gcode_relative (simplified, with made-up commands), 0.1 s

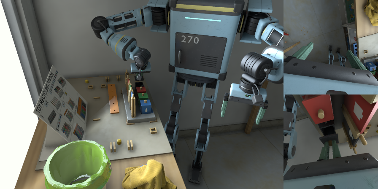R 152 -323 148, -49 -28 -82, 48 -88 1, 12. L 535 227 268, 0 0 -100, 0 -100 0, 110. Base. Camera 1264 110 771, -79 -30 -54, -35 94 1

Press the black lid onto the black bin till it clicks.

T1 G91 G1 X-1.0 Y-0.4 Z-3.3 A-0.2 B0.1 C0.4 S0.4
